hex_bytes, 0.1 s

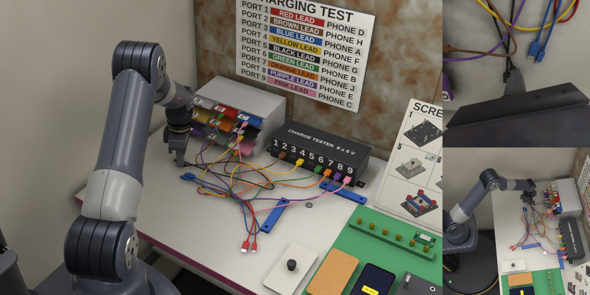R -137 961 1148, -5 100 0, -9 -1 -100, 0. Base. Camera 980, -1 62 78, 100 2 0

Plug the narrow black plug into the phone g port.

802809804800800800FFF800800800
